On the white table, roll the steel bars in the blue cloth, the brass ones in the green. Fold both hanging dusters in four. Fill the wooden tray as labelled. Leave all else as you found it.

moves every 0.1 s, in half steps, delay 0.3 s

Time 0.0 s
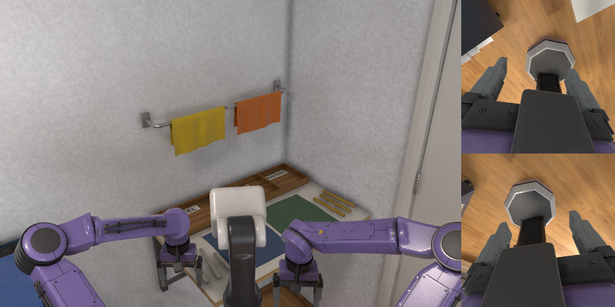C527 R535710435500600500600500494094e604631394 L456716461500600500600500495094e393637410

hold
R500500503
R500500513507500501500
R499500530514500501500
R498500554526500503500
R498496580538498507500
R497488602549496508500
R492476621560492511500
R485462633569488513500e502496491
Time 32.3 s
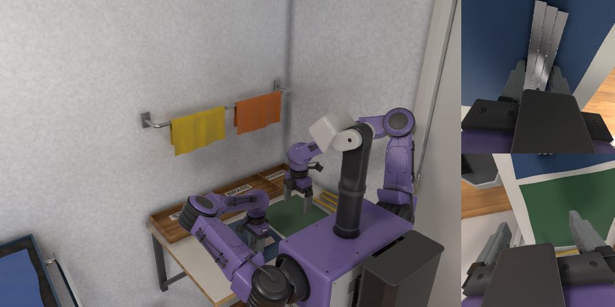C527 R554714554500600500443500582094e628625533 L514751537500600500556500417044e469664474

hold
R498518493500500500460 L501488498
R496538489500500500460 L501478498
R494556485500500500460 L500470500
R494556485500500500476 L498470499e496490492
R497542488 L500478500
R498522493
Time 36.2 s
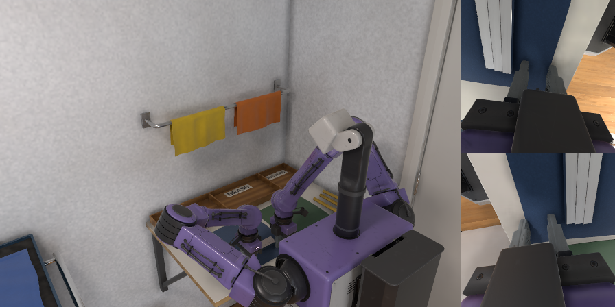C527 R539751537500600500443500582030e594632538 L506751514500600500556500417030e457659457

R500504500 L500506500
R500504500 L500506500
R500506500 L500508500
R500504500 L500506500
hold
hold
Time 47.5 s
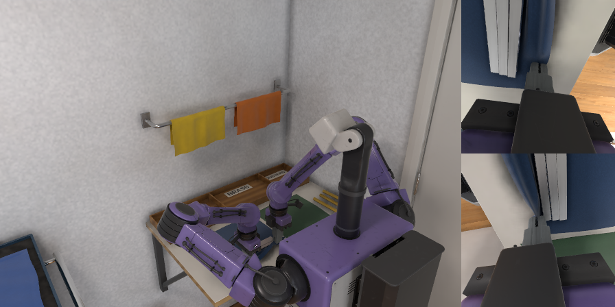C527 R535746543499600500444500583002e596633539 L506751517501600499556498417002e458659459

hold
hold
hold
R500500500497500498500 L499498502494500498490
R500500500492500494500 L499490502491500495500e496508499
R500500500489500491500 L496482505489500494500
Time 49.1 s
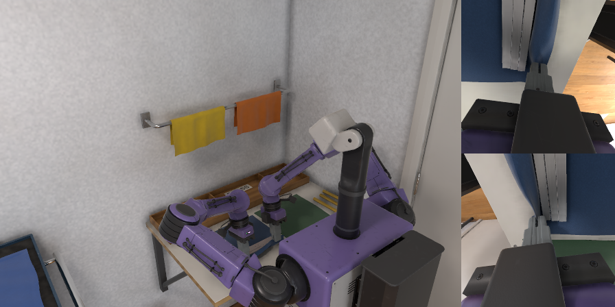C527 R534745544514597480445525580002e593642546 L503745520515597479555474420002e459662462

R491502511474500482500 L488502519475500483500
R493504512477500484500 L488506516477500484500
R493506512480500487500 L490508513478500486500
R494506511481500488500 L490508513483500486500
R493506509486500489500 L493508509484500488500
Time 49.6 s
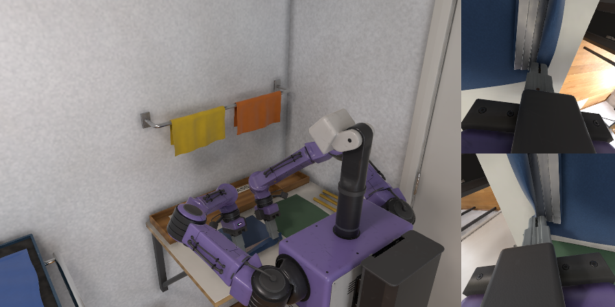C527 R532745547528588460450548572002e587652549 L500744525528588460550452428002e463668469

R495504506491500493500 L494506508
hold
hold
hold
R498498503 L498500503
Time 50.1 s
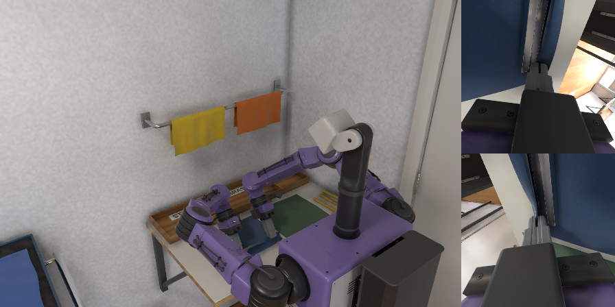C527 R531746548532582453453557568002e582658550 L499746527533582453546443432002e467673474

R494500508498500499500 L495500506
R493500512 L491502511
R492502514 L490502513
R490502515 L492502514
R492502514 L492500514
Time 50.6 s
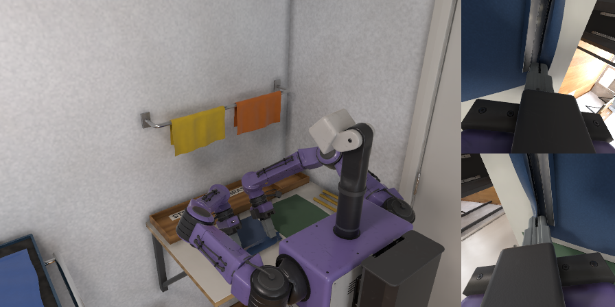C527 R530746549533582453453557567002e581659550 L498746528533582453546443432002e467673475

R490500513 L492500514
R491500511 L491500511
hold
L498500503
hold
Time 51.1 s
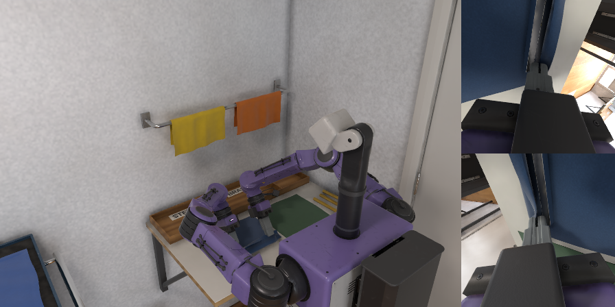C527 R529746552533582453453558567002e579662550 L496746530533582453546443432002e469675477

hold
hold
hold
R502500501500500500522 L500500500500500500522
hold
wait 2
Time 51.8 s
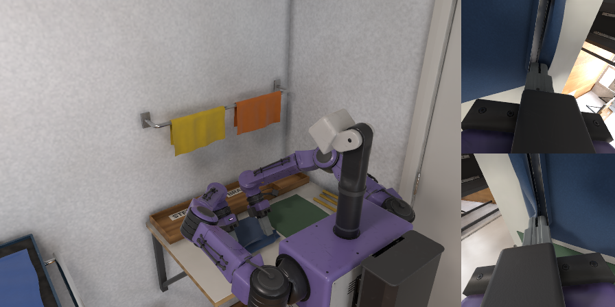C527 R528746552533582453453557567005e579662550 L496746531533582453546443432007e470675477

hold
R497498500502500501500 L499498502
R497496500503500502500 L499496502502500501500
R498492503 L498494503503500502500
R496490505505500504500 L496492505505500504500e493496492
R495488506509500505500 L495488506508500506500
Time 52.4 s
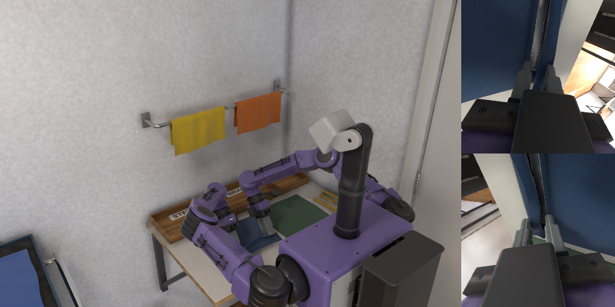C527 R528746553532582453453557568024e579662550 L496746531533582453546443432024e470675477

R493488509515500510500 L493486509513500510500
R490484513522500514500 L490484513522500514500
R490482515528500519500 L490480515528500519500
R489478517530500521500 L489478517530500521500
R489478517528500519500e533456493 L489476517528500519500
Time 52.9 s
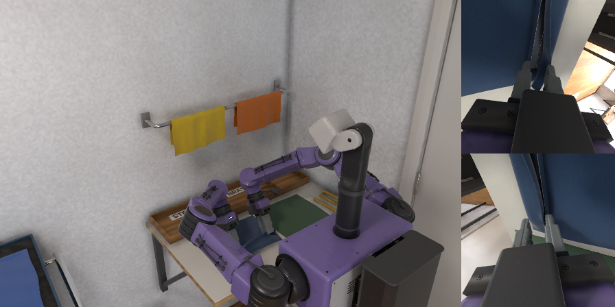C527 R527744554528587460451549572024e581657549 L494744533529587459549450429024e468672475

R489478514522500517500 L488478516525500517500
R490482513517500514500 L490482513519500512500
R494488508511500509500 L494488508512500507500
R498494503
L500498500502500501500
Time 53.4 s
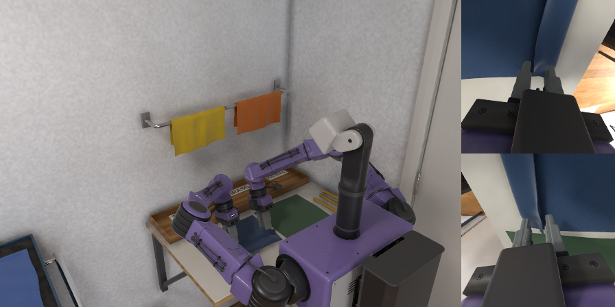C527 R525739557516596477446528579024e587648548 L492739536516596477554472421024e465664470

L500500500
hold
R499500502500500500510 L499500502500500500510
R486502522503500502500 L484504520503500502500
R466506550508500506500 L466506547508500506500e513522523
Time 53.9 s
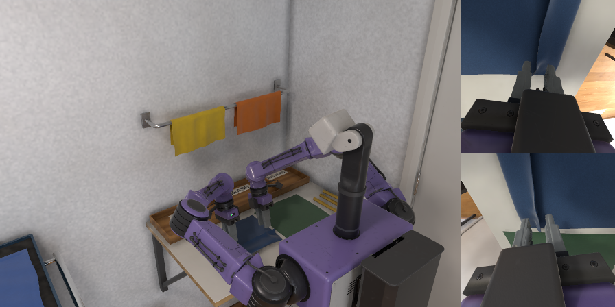C527 R524739558515597479445526579029e588647547 L492739536515597479555474420024e464663469

R450512573514500508500 L449512572511500509500
R443516585517500511500 L443516582514500511500
R446518582519500512500 L443520580517500511500
R448520576520500513500 L448520573519500512500
R457522561519500515500 L457522561519500512500
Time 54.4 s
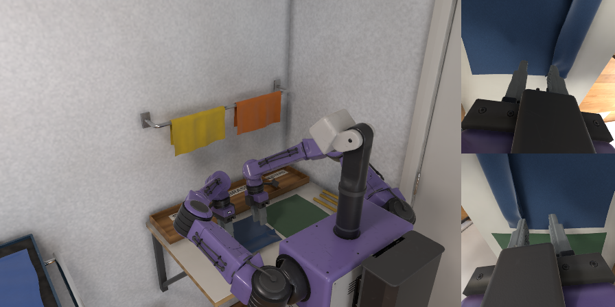C527 R518740567511598484444519581034e583652548 L485740546511598484556480419034e468667474

R465526548517500514500 L466526550519500512500
R476528534514500511500 L476530534514500511500
R483530525511500509500 L484530523511500509500
R489528514 L490528515
R494526508505500504500 L495526509506500502500
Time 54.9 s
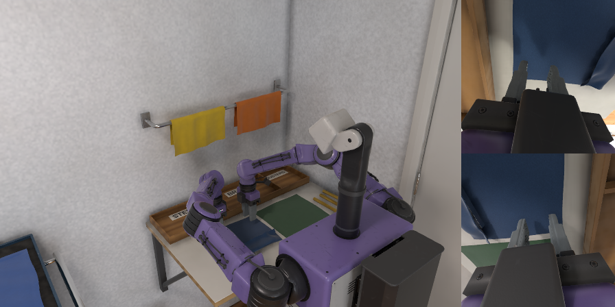C527 R509745580502600496443505582034e578658548 L476745558504600495557494418034e472672478

R498520503 L498518506
L499510502
hold
R500500500
hold
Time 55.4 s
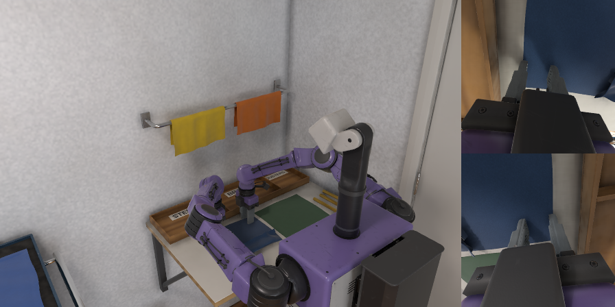C527 R508750582500600499443500582034e577661548 L475750560501600499557498418034e473675479

hold
R500504500 L500504500
R500508500 L500508500
R500510500 L500512500
R500512500 L500514500
hold
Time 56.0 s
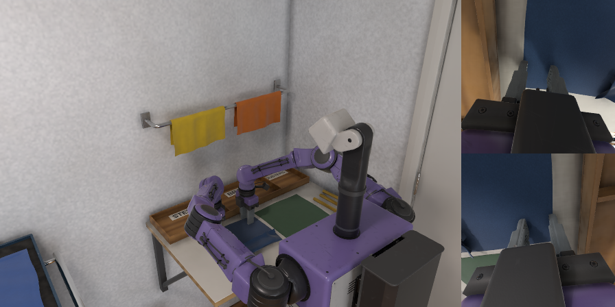C527 R508751582500600500443500582034e577661548 L475750560501600499557498418034e473675479

hold
hold
R500508500502500501500 L500508500499500502500e497508495
R500510500 L500510500502500501500
hold
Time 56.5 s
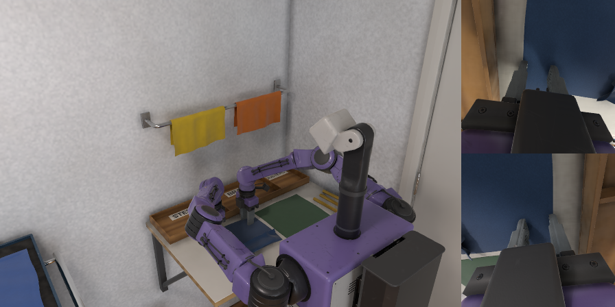C527 R508751582499600500443500582034e576662548 L475751560501600499557499418034e473675479

R500510500502500501500
L500510500
hold
hold
R500510500498500499500
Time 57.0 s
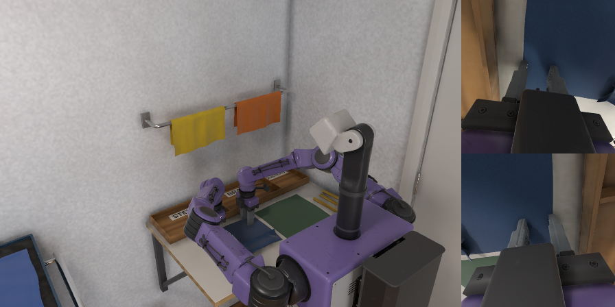C527 R508751582498600502443498582034e577661548 L475751560500600501557500418034e472676479

hold
hold
R499510502498500499500
hold
hold
hold
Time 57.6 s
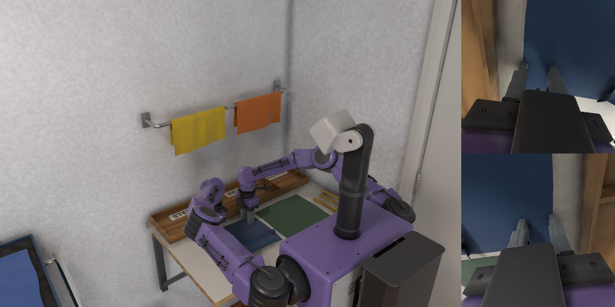C527 R508751582499600501443499582034e577661548 L475751560500600501557500418034e472676479

R500510500500500500497 L501510498500500500497
R501510498 L501510498500500500496
R502510497 L502510497498500499497
R502510497500500500497
R502510497 L502510497498500499497
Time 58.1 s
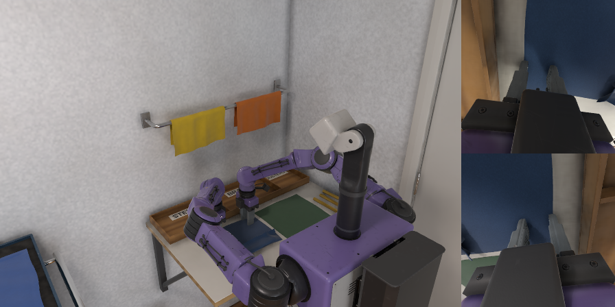C527 R508751582499600501443499582031e576661548 L475751560500600501557501418030e471676478

R502510497500500500497 L502510497
R504510495 L501510496500500500497
R502510497498500499497 L501510496
R502510497 L501510496498500499497
R502510497498500499497 L504510495
